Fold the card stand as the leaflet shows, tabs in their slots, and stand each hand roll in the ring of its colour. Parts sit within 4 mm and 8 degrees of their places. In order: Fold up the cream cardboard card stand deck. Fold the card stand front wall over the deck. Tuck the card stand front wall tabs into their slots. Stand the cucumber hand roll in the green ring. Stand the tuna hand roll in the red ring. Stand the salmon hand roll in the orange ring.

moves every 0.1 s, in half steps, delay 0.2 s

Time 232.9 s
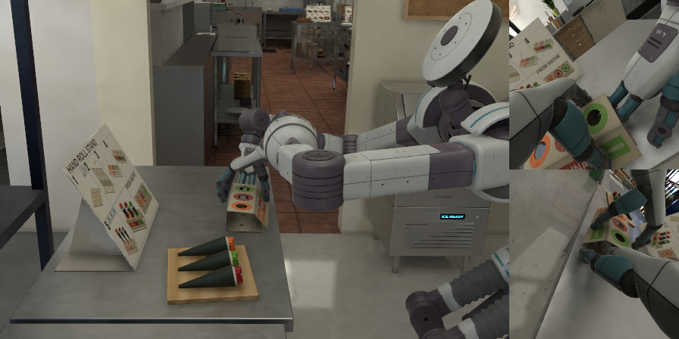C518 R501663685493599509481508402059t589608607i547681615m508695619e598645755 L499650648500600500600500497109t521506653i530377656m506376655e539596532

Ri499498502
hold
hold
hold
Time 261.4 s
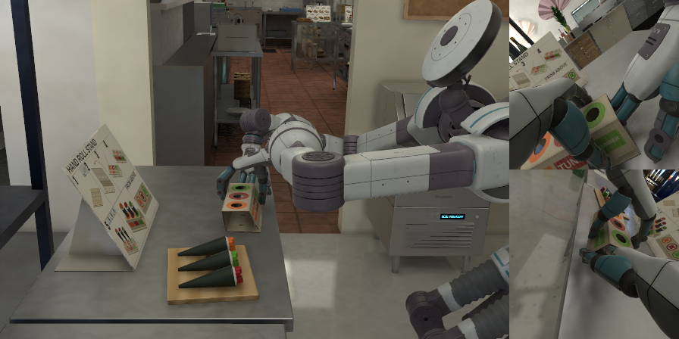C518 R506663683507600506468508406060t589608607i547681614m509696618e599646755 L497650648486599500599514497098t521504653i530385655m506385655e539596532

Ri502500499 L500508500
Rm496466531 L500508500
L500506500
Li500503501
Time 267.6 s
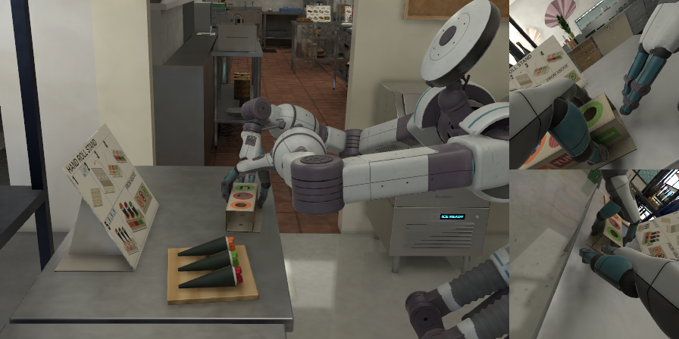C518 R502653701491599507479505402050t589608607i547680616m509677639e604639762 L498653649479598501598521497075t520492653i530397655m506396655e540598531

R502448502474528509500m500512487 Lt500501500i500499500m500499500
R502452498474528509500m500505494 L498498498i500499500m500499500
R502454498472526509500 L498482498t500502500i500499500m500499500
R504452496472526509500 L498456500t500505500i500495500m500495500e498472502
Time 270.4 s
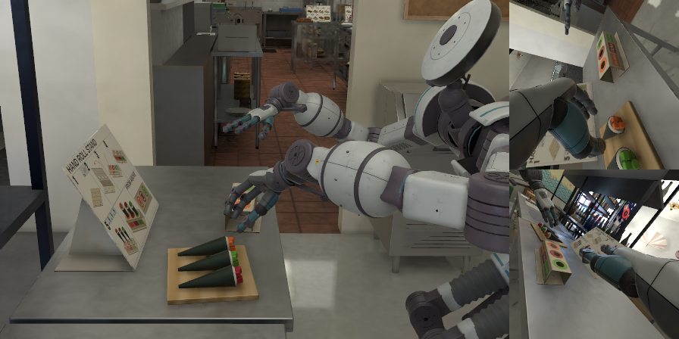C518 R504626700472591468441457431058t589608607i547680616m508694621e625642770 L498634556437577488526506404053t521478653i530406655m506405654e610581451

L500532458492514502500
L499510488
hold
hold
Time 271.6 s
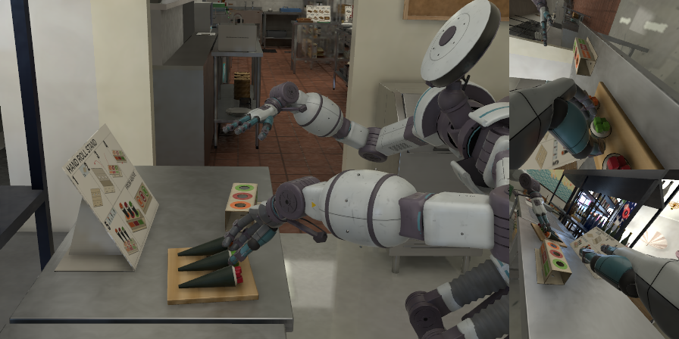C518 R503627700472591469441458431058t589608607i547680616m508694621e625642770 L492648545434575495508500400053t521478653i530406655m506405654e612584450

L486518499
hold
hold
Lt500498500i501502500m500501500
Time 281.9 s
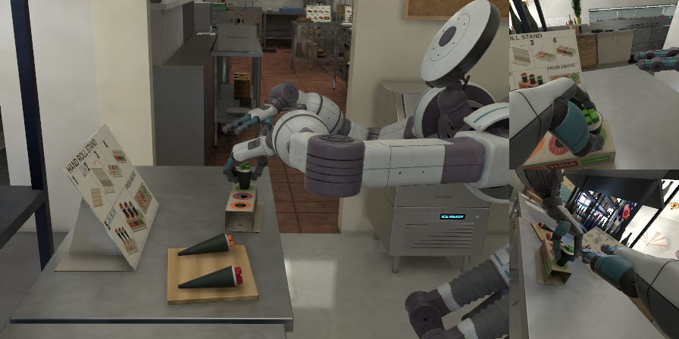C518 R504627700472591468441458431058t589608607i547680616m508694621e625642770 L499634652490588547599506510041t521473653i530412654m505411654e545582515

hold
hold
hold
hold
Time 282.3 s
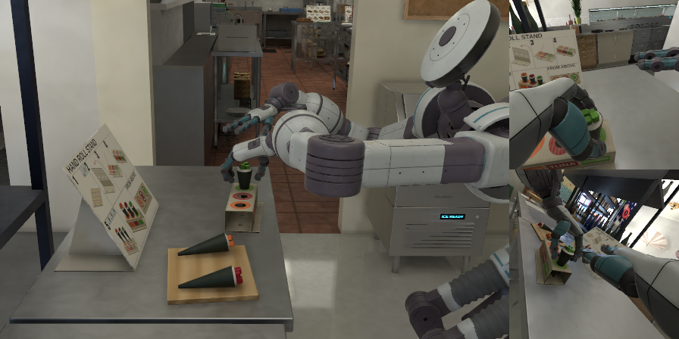C518 R504627700472591468441458431058t589608607i547680616m508694621e625642770 L499634652490588547599506510063t521484653i530401654m505400654e545582515

L502482492
L505450476e513468477
L506424460500500502500t500495500i500503500m501503500e522454465
L506418452498502502500t500494500i500505500m501505500e528448453
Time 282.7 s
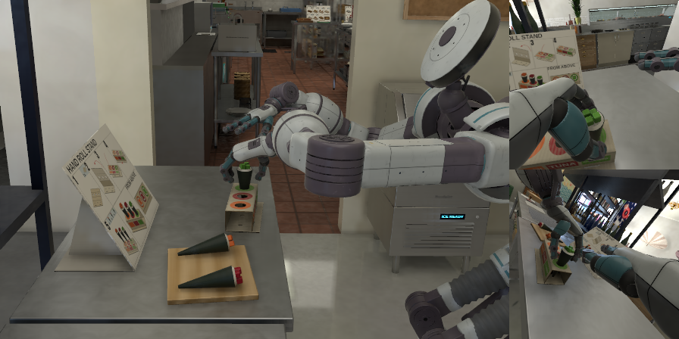C518 R503627700472591468441458431058t589608607i547680616m508694621e625642770 L499632651490588547599506510064t521484653i530400654m505399654e546579513

L507438442492508504500m500505500e532456447
L503468428486518509500t500499500i500501500m499500500e541472432
L502494416479524513500t501495500i500503500m500501500e545488426
L500504414477528517500t500499500i500501500m500502500e549492424
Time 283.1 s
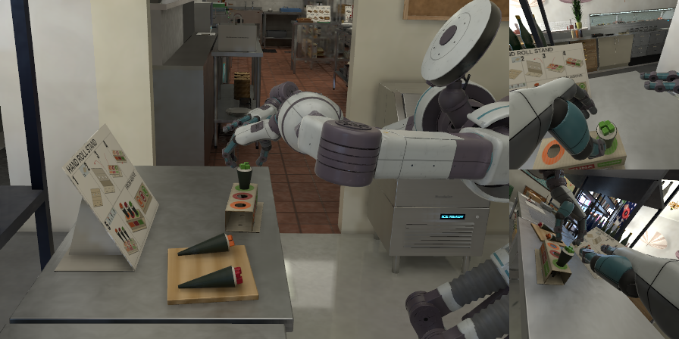C518 R504627700472591468441458431058t589608607i547680616m508694621e625642770 L500618640489589544599509506054t521479653i530405654m506404654e553571502

L500510414477528517500t500498500i500502500m500502500e551498428
L500508416477528517500t500501500i500499500e555496426
L502512416477528515500e555500434
L502512418477526515500e557500434
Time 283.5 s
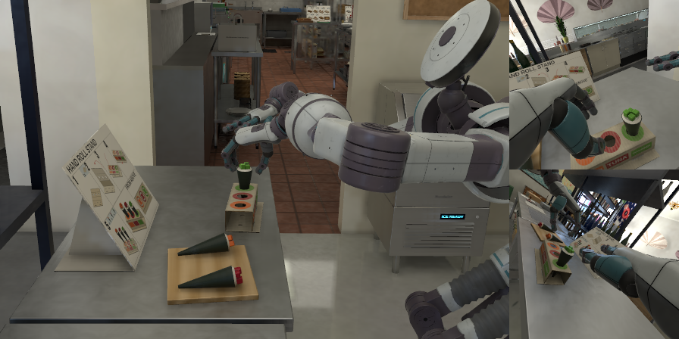C518 R504626700472591468441458431058t589608607i547680616m508694621e625642770 L500619622486594531597520485051t521477653i530406654m506405654e564570487

L500512418477526515500e557502440
L500512418477528515500e561504439
L500510416477528515500e565502439
L502512414479526515500e564504447
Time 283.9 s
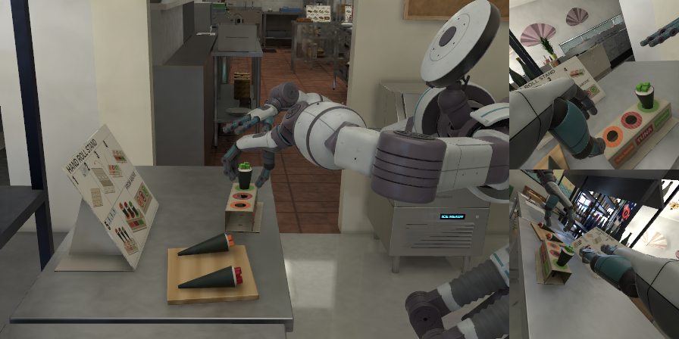C518 R504627700472591468441458431058t589608607i547680616m508694621e625642770 L501621605479596519589526462052t521478653i530405654m505405654e576570474

L502512416479526515500e566506447
L502512418477528515500e566510449
L502510418477528517500e566508455
L502512416477526517500e568510455
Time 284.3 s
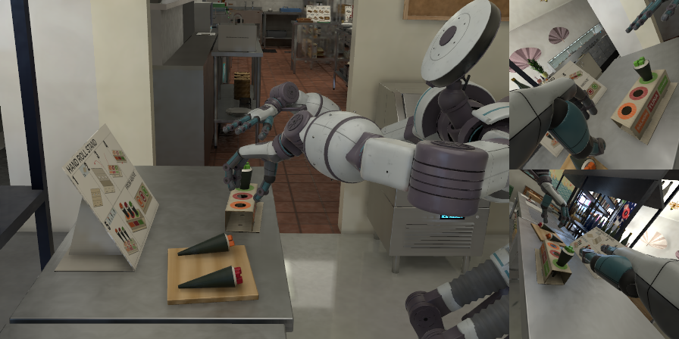C518 R504627700472591468441458431058t589608607i547680616m508694621e625642770 L501624587471595508576528442052t521478653i530405654m505405654e590572463

L504512414477526515500e568512459
L502512416477528515500e568512461
L502514416477528515500e566512467
L502514416477526515500
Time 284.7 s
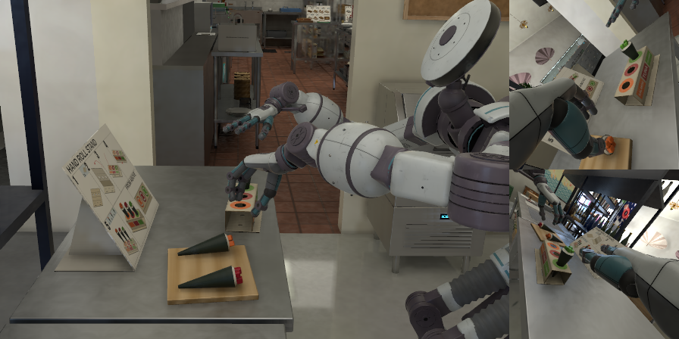C518 R504627700472591468441458431058t589608607i547680616m508694621e625642770 L501626569460592499560525424052t521478653i530405654m505405654e604574454

L502516416477526515500
L500518414477528517500
L502528414475528517500
L502538414475526517500
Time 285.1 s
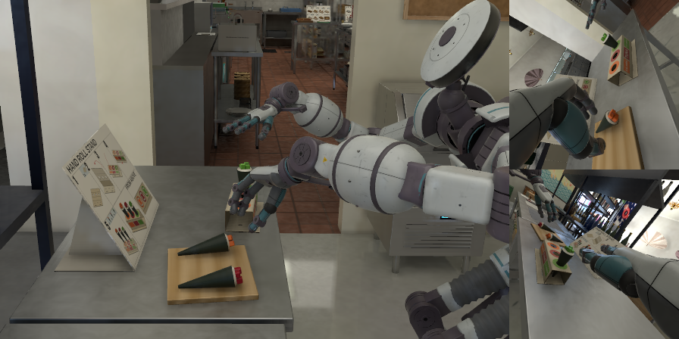C518 R504626700472591468441458431058t589608607i547680616m508694621e625642770 L501629551449586493541518411052t521478653i530405654m505405654e618579448

L502546414477526515500
L502554414477528515500
L501544432481522513500
L499524466
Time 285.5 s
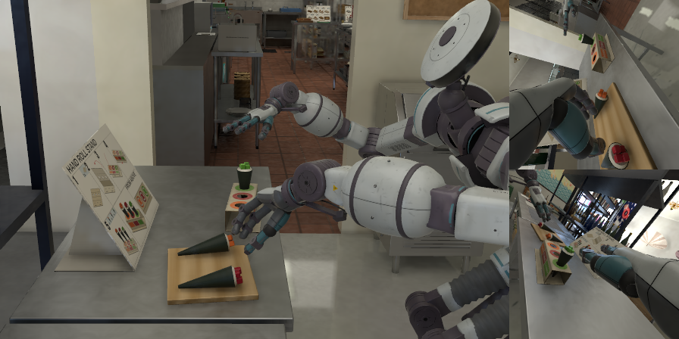C518 R504627700472591468441458431058t589608607i547680616m508694621e625642770 L502637533438578491522506403052t521478653i530405654m505405654e630585445

L498504492496502502500
hold
hold
hold
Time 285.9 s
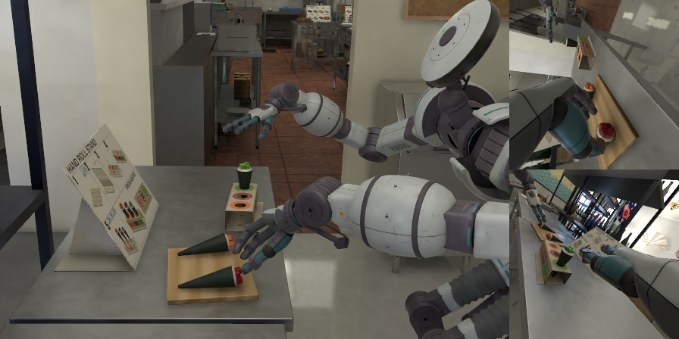C518 R504626700472591468441458431058t589608607i547680616m508694621e625642770 L502641527434574491514500401052t521478653i530405654m505405654e632586444

L480518497500502500500e480492503
L462536496e462488508
L452544496500502500500e456488510
L456542494500502500500
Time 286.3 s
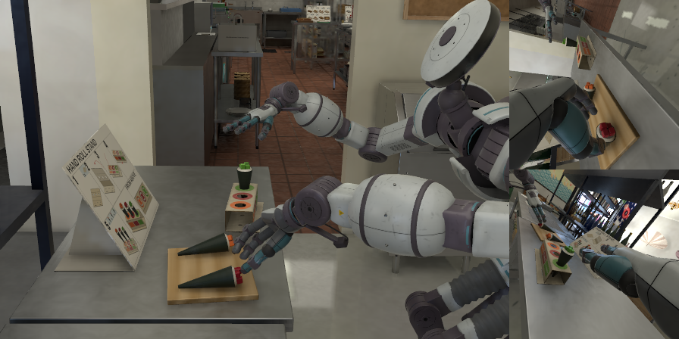C518 R504626700472591468441458431058t589608607i547680616m508694621e625642770 L499643526434574491513500401052t521478653i530405654m505405654e628585445

L464534494500502500500
L474528495
L486516499
hold
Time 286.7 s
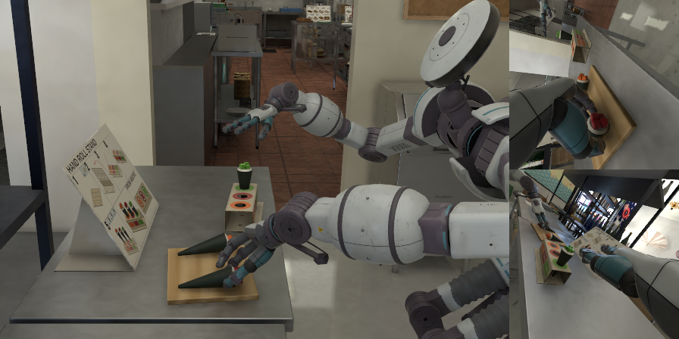C518 R503627700472591469441458431058t589608607i547680616m508694621e625642770 L491651525434575492512500401052t521478653i530405654m505405654e621584447

Li501500500
Lt500499500i501501500m500502500
Lt500496500i501504500m500505500
hold
Lt500496500m500505500
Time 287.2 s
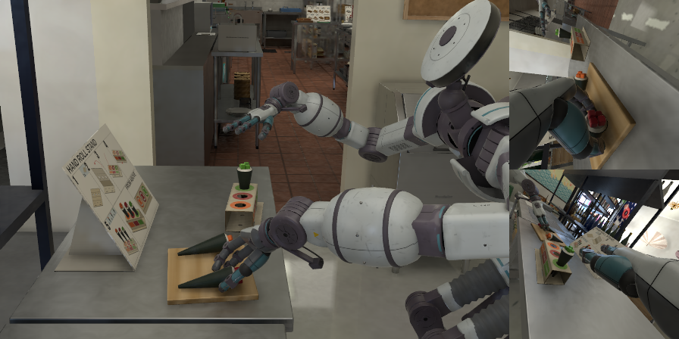C518 R504626700472591468441458431058t589608607i547680616m508694621e625642770 L490652526434574492512501401049t521477653i529407654m505407654e620584447

Lt500497500i501504500m500505500
Lt500497500m500505500
Lt500497500m500505500
Lt500496500i500504500m500505500
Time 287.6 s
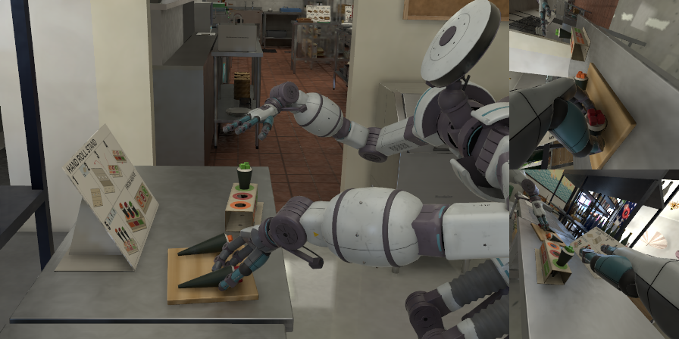C518 R504626700472591468441458431058t589608607i547680616m508694621e625642770 L490652526433574493512501401042t522473653i529408654m506414654e620584447

Li500504500m500505500
Lt500502500i500505500m501500500
Li501505500m500499500
Li501505500
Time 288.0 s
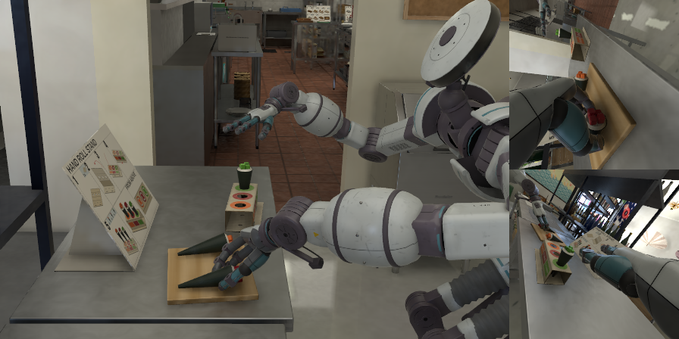C518 R504626700472591468441458431058t589608607i547680616m508694621e625642770 L490652526433574493512501401039t522473653i529411655m506417655e620584447

Li501505500
Li501506500
Li501506500
Li501507499
Li501508499
Lt500499500i500503499m500501500
Lt500495499i500504499m500502499
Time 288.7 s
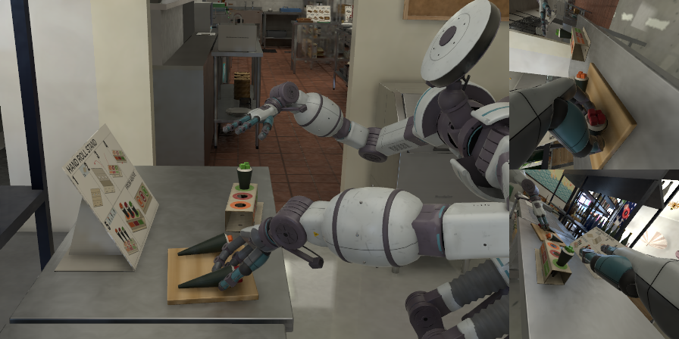C518 R504626700472591468441458431058t589608607i547680616m508694621e625642770 L490652526433574493512501401038t521474653i529415655m505416655e620584447

Lt500491499i500506499m500503499
Lt501489499i501508499m500503499
Lt501491499i501508498
Lt501491499i501509498m501504499
hold
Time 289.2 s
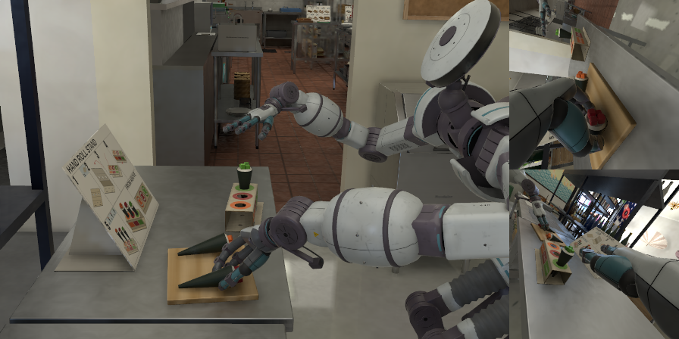C518 R504626700472591468441458431058t589608607i547680616m508694621e625642770 L490652526433574493512501401034t522471653i529415655m505418654e620584447

L500506496
L500500496
L504468496
L506432502
L509408520504494494500e506480500
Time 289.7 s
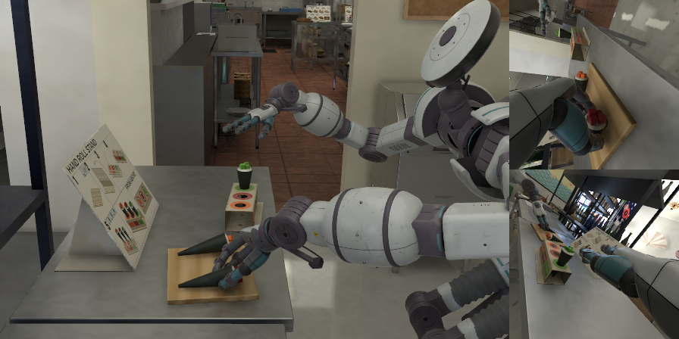C518 R504627700472591468441458431058t589608607i547680616m508694621e625642770 L490651526434574492512500401033t522471653i530417655m506419654e621584447

L510414540513486489500e492474506
L505434560519480485500t500491498e475472511
L503462570521476481500
L501472574523474481500
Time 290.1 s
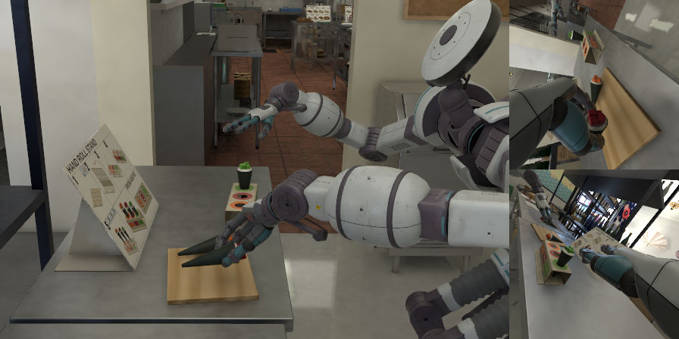C518 R504626700472591468441458431058t589608607i547680616m508694621e625642770 L492634531438578493519505402032t522471653i530418655m506419654e620580448

L501474574525474481500e459488516
L503474576525474481500
L503474574525474481500
L503474574525474481500
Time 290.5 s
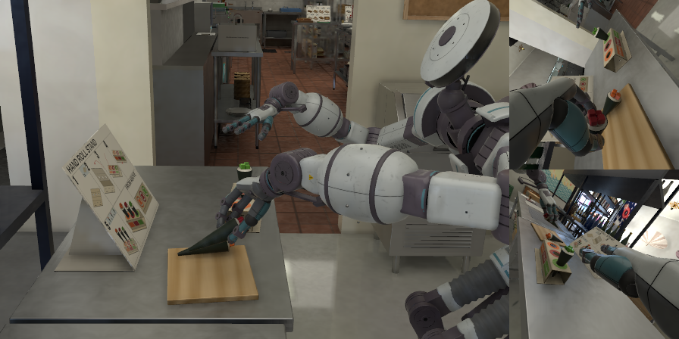C518 R503626700472591469441458431058t589608607i547680616m508694621e625642770 L492629546450587496538517409032t522471653i530418655m506419654e611576451

L503474574525474481500
L503474574525474481500
L503476574525474481500e457478526
L503476574525474481500e457476528
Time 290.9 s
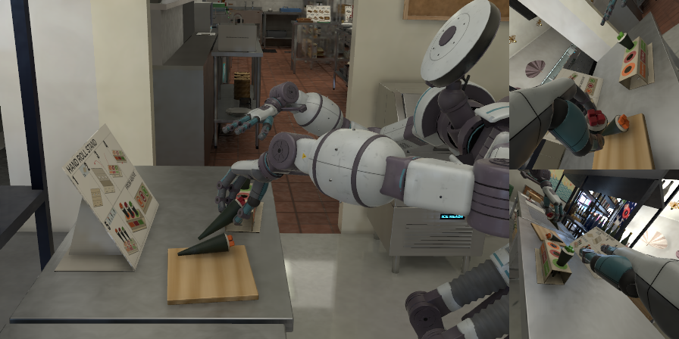C518 R504627700472591469441458431058t589608607i547680616m508694621e625642770 L493624562463593504557526422032t522471653i530418655m506419654e602573456

L503474574525474483500
L503474572525474483500
L503476572525474481500t502491498
L503476572525474481500e454488534
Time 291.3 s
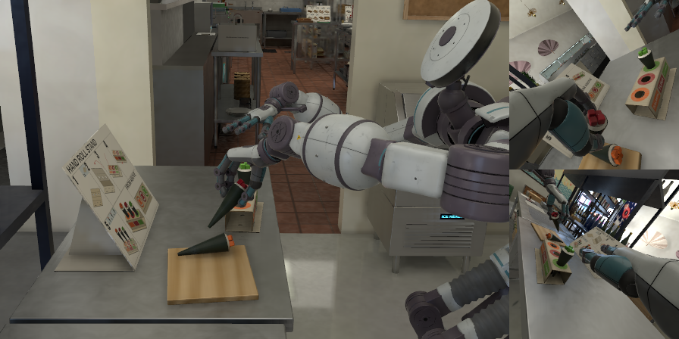C518 R504627700472591469441458431058t589608607i547680616m508694621e625642770 L494619578474595515573530439032t521471653i530418655m506419654e593569461

L503478572525474481500e456486534
L503476572525474481500e456488536
L503478572525474481500e454492540
L503476572525474481500e456488540
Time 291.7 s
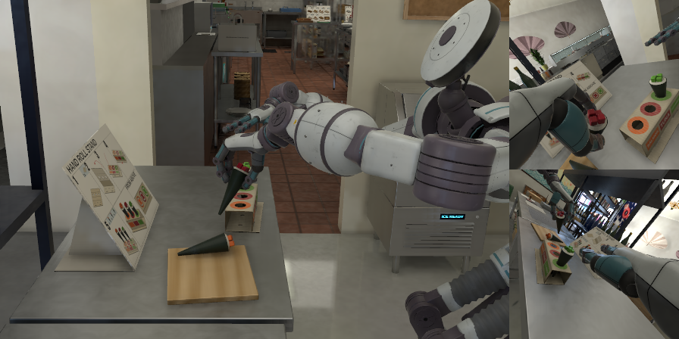C518 R504627700472591469441458431058t589608607i547680616m508694621e625642770 L494614593483595528587527459032t522471653i530418655m506419654e584567468

L503478572525474481500
L505484572525474481500
L505494572523474481500
L505506572523474483500e452510550
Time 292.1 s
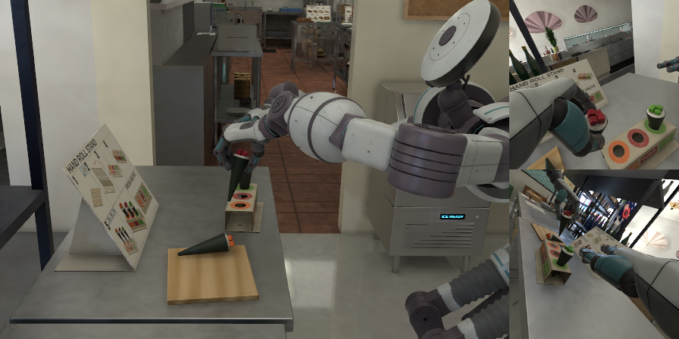C518 R504626700472591469441458431058t589608607i547680616m508694621e625642770 L495609609490590542596520481032t522471653i530418655m506419654e574565477

L505518574525474481500e452512552
L505530574525474481500e452520552
L505530568523476483500
L504526542515484489500
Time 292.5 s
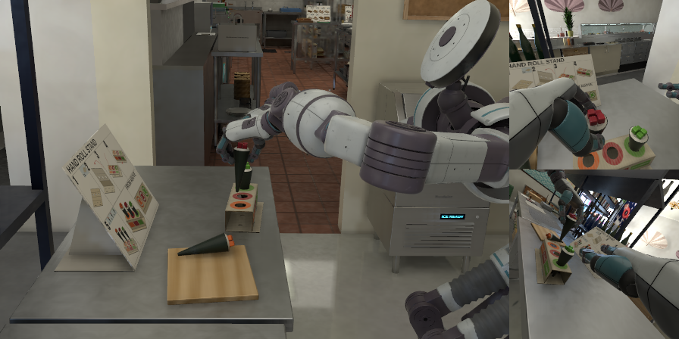C518 R503626700472591469441458431058t589608607i547680616m508694621e625641770 L496610625493583556600508501032t523471653i530418655m506419654e564568487

L501508516
hold
hold
hold
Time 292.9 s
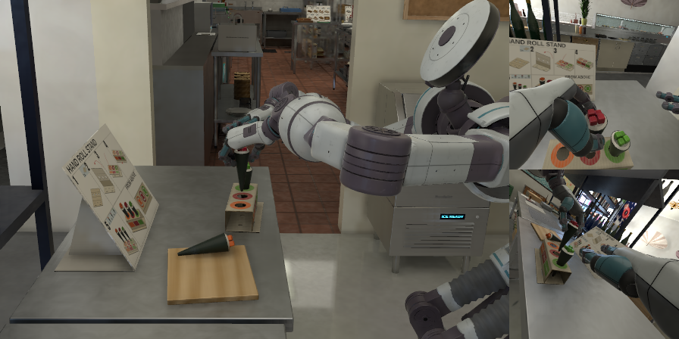C518 R503627700472591468441458431058t589608607i547680616m508694621e625642770 L496614632493578562599500511032t523471653i530418655m506419654e560571491

hold
hold
L498500500
hold
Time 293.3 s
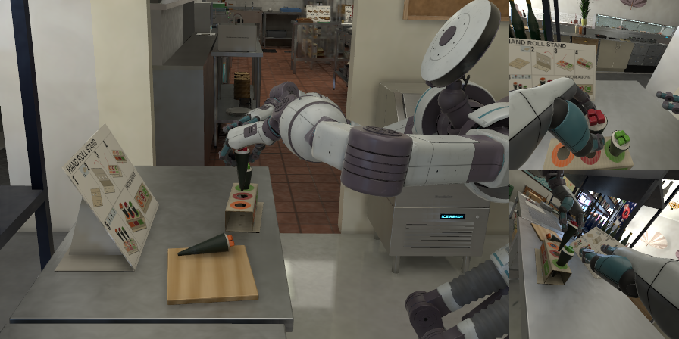C518 R503627700472591468441458431058t589608607i547680616m508694621e625642770 L496614632492578562599501511032t523471653i530418655m506419654e561571491

hold
hold
L504522502496500500500
L506546504494500502500
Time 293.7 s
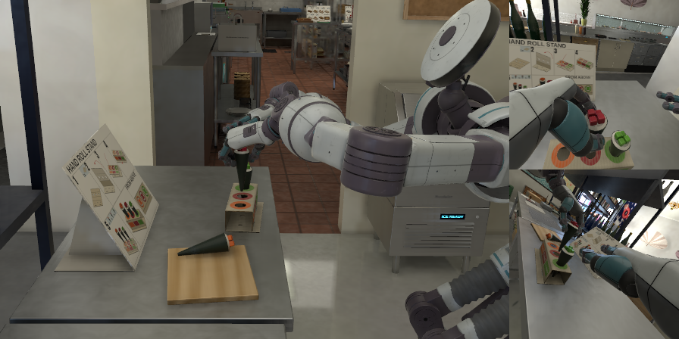C518 R504627700472591468441458431058t589608607i547680616m508694621e625642770 L496614632492578562599501511032t523471653i530418655m506419654e560571491

L504562504e489524512
L500562502498500502500e492526508
L500560500e494526506
L502556500e496532500
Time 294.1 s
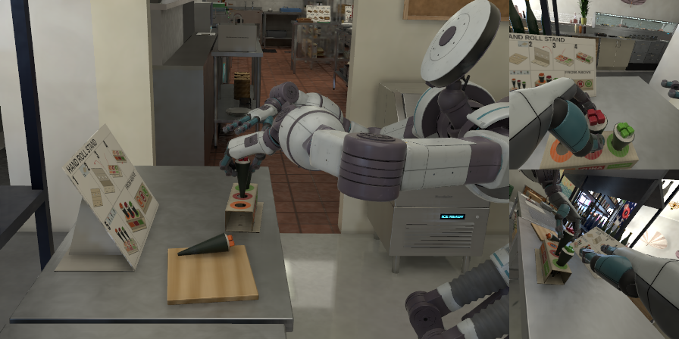C518 R503627700472591468441458431058t589608607i547680616m508694621e625642770 L497625633492580559599502511032t523471653i530418655m506419654e559576492

L502538500
L502530500
L500512500
hold
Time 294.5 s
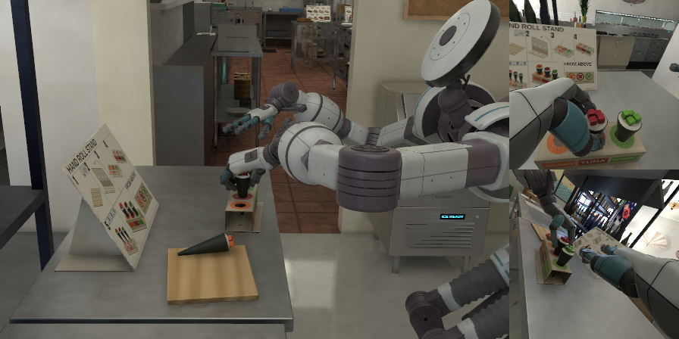C518 R504627700472591468441458431058t589608607i547680616m508694621e625642770 L497634633492580559599502511032t523471653i530418655m506419654e558581492

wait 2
Lt500496500i500503500m500501500
Lt500501500i500501500m500501500
Li500499500m500499500
hold
Lt500500499i500499500m500498500
Lt500501500i500499500m500498500
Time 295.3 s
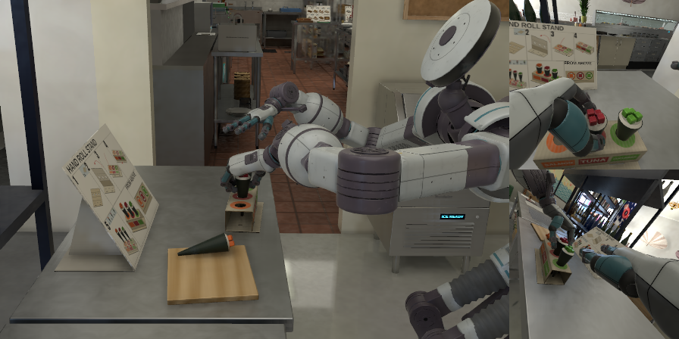C518 R504627700472591468441458431058t589608607i547680616m508694621e625642770 L497635633492580559599502511035t523473653i531416655m506418654e558581492

Lt500505500i500494500m500494500
Lt499509500i499488499m500489500
Lt499511500i499487499m500486500
Lt499510501i500489500m500488501
Lt500505500m500493500
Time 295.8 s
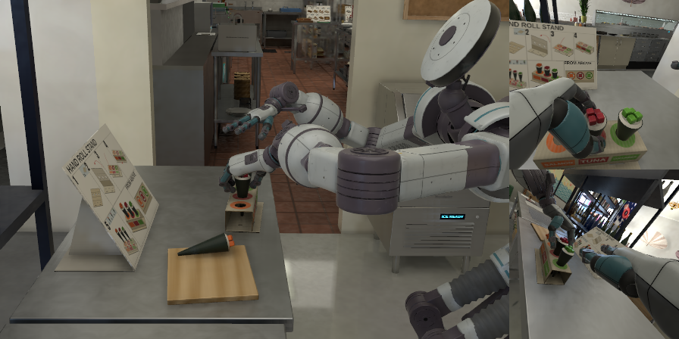C518 R504627700472591468441458431058t589608607i547680616m508694621e625642770 L497635633492580559599502511050t522479653i530408654m506410654e558581492

Lt500501500
Lt500498500m500499500
hold
L500484490
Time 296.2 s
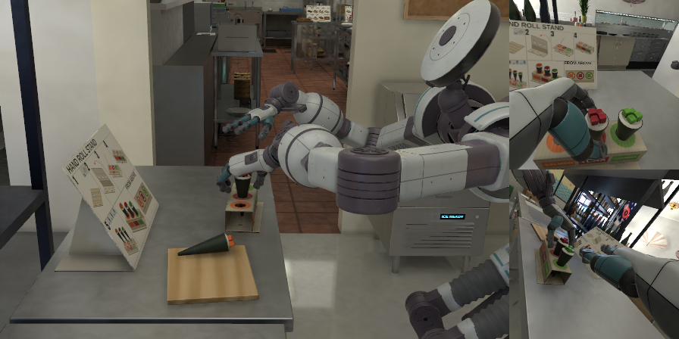C518 R504627700472591468441458431058t589608607i547680616m508694621e625642770 L497635633492580559599502511065t522485653i530400655m506400654e558581492

L503454468
L504428450498502500500t500496500i499504500m500504500e536454460
L507420440496504502500t500495500i499505500m500505500e544448454
L505438442490510508500t500495500i500505500m500505500e542456456
